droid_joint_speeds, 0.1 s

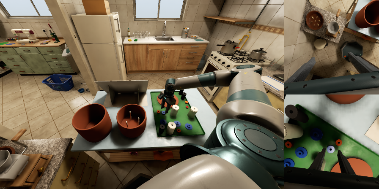R joints 83 75 -109 116 -103 67 -42, 453 -456 52, 0 1 -100, 100 -9 0, 46. L joints 13 122 9 114 128 -96 25, 366 482 501, 0 0 -100, 0 -100 0, 128. Torso joints 819. Base. Head -31 43. Camera 124 -43 690, 63 -37 -68, -51 -86 0

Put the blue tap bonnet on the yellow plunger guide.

[-0.08, -0.03, -0.04, -0.02, -0.07, -0.09, 0.05, 0.64, 0.00, 0.00, 0.00, 0.00, 0.00, 0.00, 0.00, 0.00, 0.000, 0.000, 0.000, 0.00, 0.00, 0.00]
